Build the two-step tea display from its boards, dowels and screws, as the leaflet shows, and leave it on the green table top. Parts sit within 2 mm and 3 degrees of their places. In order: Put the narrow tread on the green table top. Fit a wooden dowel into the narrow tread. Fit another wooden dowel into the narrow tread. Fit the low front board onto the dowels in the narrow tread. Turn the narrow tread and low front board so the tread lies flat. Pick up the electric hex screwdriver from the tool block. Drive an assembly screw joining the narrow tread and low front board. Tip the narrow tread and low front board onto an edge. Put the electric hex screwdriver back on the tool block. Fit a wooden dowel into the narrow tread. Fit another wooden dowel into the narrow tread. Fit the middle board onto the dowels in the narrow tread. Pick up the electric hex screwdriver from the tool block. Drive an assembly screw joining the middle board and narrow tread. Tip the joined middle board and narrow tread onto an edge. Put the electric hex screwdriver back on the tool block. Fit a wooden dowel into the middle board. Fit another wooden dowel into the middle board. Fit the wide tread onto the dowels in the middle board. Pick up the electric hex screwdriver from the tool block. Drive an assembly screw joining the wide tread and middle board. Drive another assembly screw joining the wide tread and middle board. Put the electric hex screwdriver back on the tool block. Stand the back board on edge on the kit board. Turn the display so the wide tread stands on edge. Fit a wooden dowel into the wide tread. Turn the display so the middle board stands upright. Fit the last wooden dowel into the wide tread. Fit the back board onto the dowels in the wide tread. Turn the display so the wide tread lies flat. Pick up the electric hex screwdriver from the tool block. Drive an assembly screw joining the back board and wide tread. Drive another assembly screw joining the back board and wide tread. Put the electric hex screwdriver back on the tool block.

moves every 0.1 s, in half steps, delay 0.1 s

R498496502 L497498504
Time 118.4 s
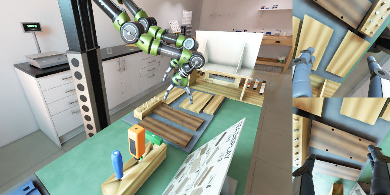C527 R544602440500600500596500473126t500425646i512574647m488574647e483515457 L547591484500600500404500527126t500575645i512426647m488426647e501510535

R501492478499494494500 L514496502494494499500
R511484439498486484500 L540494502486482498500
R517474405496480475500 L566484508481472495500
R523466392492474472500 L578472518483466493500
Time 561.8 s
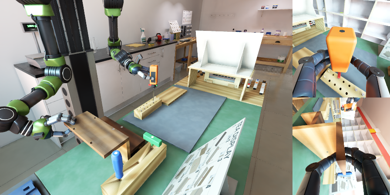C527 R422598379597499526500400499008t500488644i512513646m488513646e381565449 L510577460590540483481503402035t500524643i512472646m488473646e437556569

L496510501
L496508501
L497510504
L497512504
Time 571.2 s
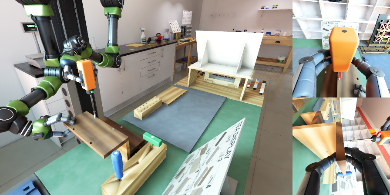C527 R422598379597499526500400499008t500488644i512513646m488513645e381565449 L443550388567540437431502428035t500526644i512474646m488475646e442563511

L499510504502500502500
L499512504
L499512504504500503500
L499514504t500459480i500535483m500535483
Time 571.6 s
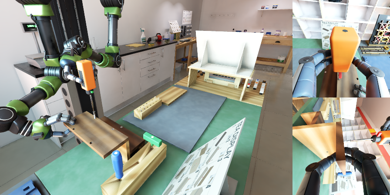C527 R422598379597499526500400499008t500488644i512513646m488513645e381565449 L443550388567540437431502427035t500527645i512475645m488475645e442563511

hold
L501514504
hold
L501514504
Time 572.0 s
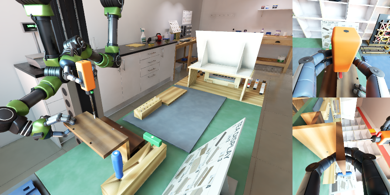C527 R422598379597499526499400499008t500488644i512513646m488513645e381565449 L442551388567540438432501427035t500528645i512475644m488476644e442563510

hold
Lt500457479i500533485m500533485
L501512504
L501512504
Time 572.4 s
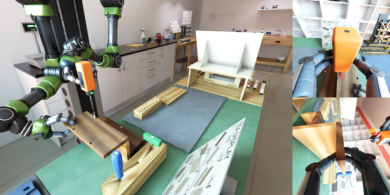C527 R422598379597499526500400499008t500488644i512513646m488513645e381565449 L442551388567540438432501427035t500528645i512476644m488477644e442563511

L501512504
L501512504
hold
L501512504
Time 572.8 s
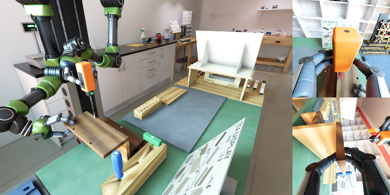C527 R422598379597499526500400499008t500488644i512513646m488513645e381565449 L442552388567540438432501427035t500528645i512476644m488477644e442563511

hold
L501512504
hold
L501512504
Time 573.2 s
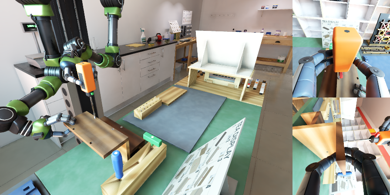C527 R422598379597499526500400499008t500488644i512513646m488513645e381565449 L442552388567540438432501427035t500529645i512476644m488477644e442563511

hold
L501512504
Lt500456478i500532486m500531486
hold
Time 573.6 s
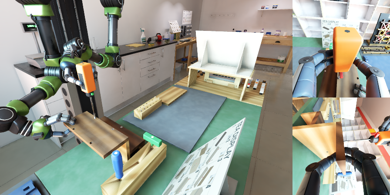C527 R422598379597499526500400499008t500488644i512513646m488513645e381565449 L443553388567540438432501427035t500529646i512476644m488477644e442563511

L501512504
hold
L499512504
L499512504
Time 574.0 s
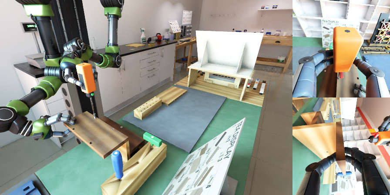C527 R422598379597499526500400499008t500488644i512513646m488513645e381565449 L443553388568540438432501426035t500529646i512476644m488477644e442563511

hold
L501512504
Rt500536476i500465479 L501512504
L501512504
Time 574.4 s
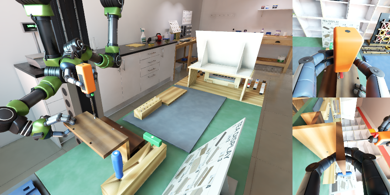C527 R422598379597499526500400499008t500488644i512513646m488513645e381565449 L442553388568540438432501426035t500529646i512476644m488477644e442563511

L501512504t500455476i500531487m500530487
L501512504
L501512504
L501512504
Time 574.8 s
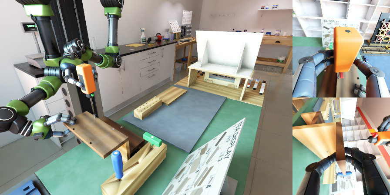C527 R422598379597499526500400499008t500488644i512513646m488513645e381565449 L443554388568540438432501426035t500529646i512477644m488478643e442563511

L501512504
hold
hold
hold
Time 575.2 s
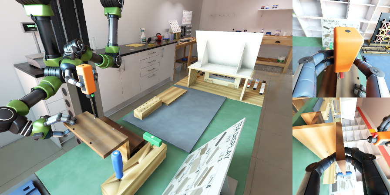C527 R422598379597499526500400499008t500488644i512513646m488513645e381565449 L443554388568540439433501426035t500529646i512477644m488478643e442563511

L499510504
hold
hold
hold
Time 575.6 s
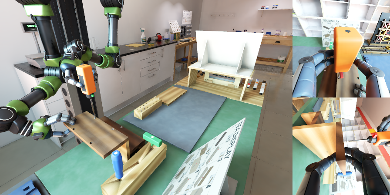C527 R422598379597499526500400499008t500488644i512513646m488513645e381565449 L443554388568540439433501426035t500529646i512477644m488478643e442563511

hold
Li500530488m500529488
hold
hold
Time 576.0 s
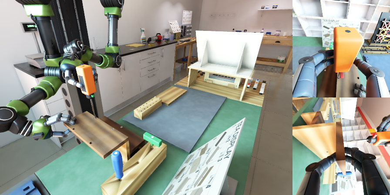C527 R422598379597499526500400499008t500488644i512513646m488513645e381565449 L443555388568541439433501426035t500529646i512476644m488478643e442563511

hold
hold
hold
hold
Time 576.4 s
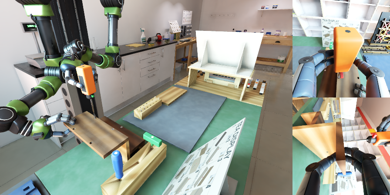C527 R422598379597499526500400499008t500488644i512513646m488513645e381565449 L443555388568541439433501426035t500529646i512476644m488478644e442563511

hold
hold
hold
Lt500455475m500529489
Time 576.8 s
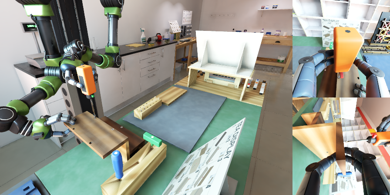C527 R422598379597499526500400499008t500488644i512513646m488513645e381565449 L443555388568541439433501426035t500529646i512476644m488478644e442563511

hold
hold
hold
hold
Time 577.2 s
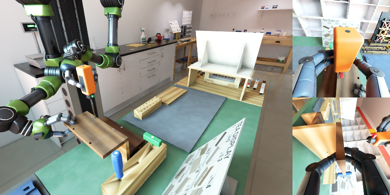C527 R422598379597499526500400499008t500488644i512513646m488513645e381565449 L443555388568541439433501426035t500529646i512476644m488477644e442563511

hold
hold
hold
L501506506500504500500
L503508509498504502500
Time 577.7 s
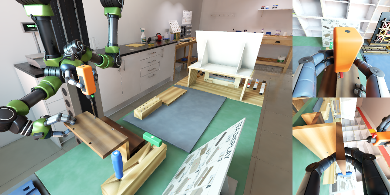C527 R422598379597499526500400499008t500488644i512513646m488513645e381565449 L443555388568541439433501426035t500529646i512476644m488477644e442563511

hold
L501510506
Lt500454474i500530489m500529489
hold
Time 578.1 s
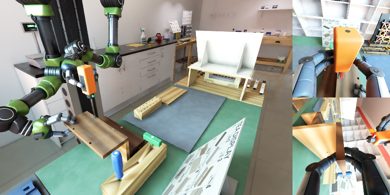C527 R422598379597499526500400499008t500488644i512513646m488513645e381565449 L443555389568540438433499426035t500529646i512476644m488477644e443563513

hold
L501512504
hold
hold
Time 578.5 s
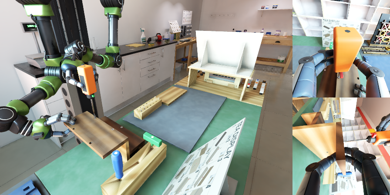C527 R422598379597499526500400499008t500488644i512513646m488513645e381565449 L443555389568540438433499426035t500529646i512476644m488477644e443563513

L499514504
hold
L500514502
hold
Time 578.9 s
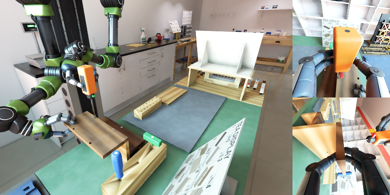C527 R422598379597499526500400499008t500488644i512513646m488513645e381565449 L443555389568540438433499426035t500529646i512476644m488477644e443563513

L502514502
L501516504
hold
hold
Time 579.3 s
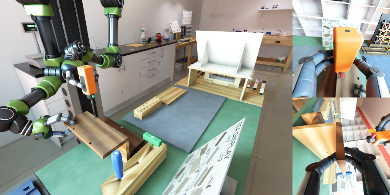C527 R422598379597499526500400499008t500488644i512513646m488513645e381565449 L443555389568540438433499426035t500529646i512476644m488477644e443563513

L500516502
hold
L500516502
hold
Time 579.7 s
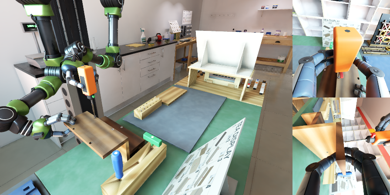C527 R422598379597499526500400499008t500488644i512513646m488513645e381565449 L443556389568539438433499425035t500529646i512476644m488477644e443563513

L499516504t500454473i500530490m500528490
hold
L501516504
L502516502
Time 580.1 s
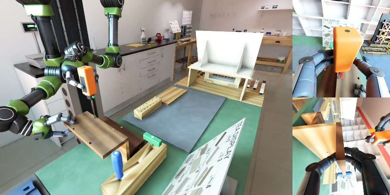C527 R422598380597499526500400499008t500488644i512513646m488513645e381565449 L443556389568540439433499425035t500529646i512476644m488477644e443563513

L502516502
L500516502
hold
hold
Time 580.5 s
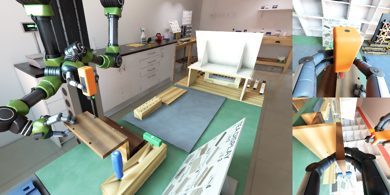C527 R422598380597499526500400499008t500488644i512513646m488513645e381565449 L443556389568539439434499425035t500529645i512476644m488477644e443563513

hold
Rt500535477i500465478m500467480
hold
hold
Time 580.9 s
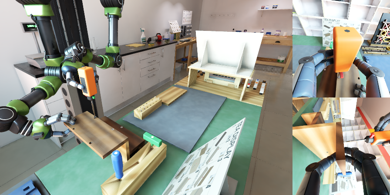C527 R422598380597499526500400499008t500488644i512513646m488513645e381565449 L443557389569540439434499425035t500529645i512476644m488477644e443563513

hold
hold
hold
L499510504
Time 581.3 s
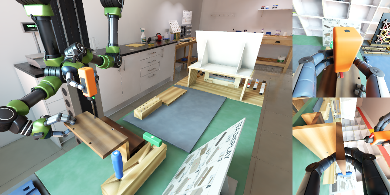C527 R422598380597499526500400499008t500488644i512513646m488513645e381565449 L443557389569540439434499425035t500529645i512476644m488477644e443563513

hold
hold
hold
hold
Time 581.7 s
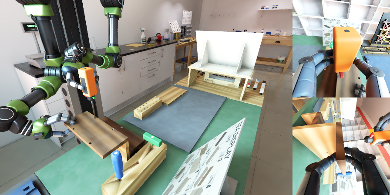C527 R422598380597499526500400499008t500488644i512513646m488513645e381565449 L443557389569540439434499425035t500529645i512475644m488477644e443563513

Lt500454472m500528491
hold
hold
hold
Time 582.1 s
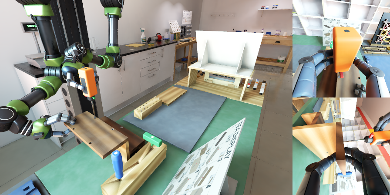C527 R422598380597499526500400499008t500488644i512513646m488513645e381565449 L443557389569540439434499425035t500529645i512475644m488477644e443563513

hold
hold
hold
hold
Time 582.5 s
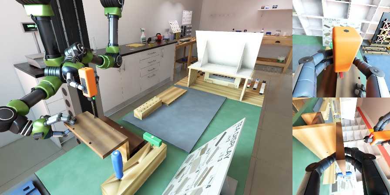C527 R422598380597499526500400499008t500488644i512513646m488513645e381565449 L443557389569540439434499425035t500528645i512475644m488476645e443563513

hold
hold
hold
hold
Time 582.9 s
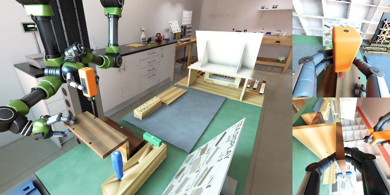C527 R422598380597499526500400499008t500488644i512513646m488513645e381565449 L443557389569540439434499425035t500528645i512475644m488476645e443563513

hold
hold
L497508504
hold
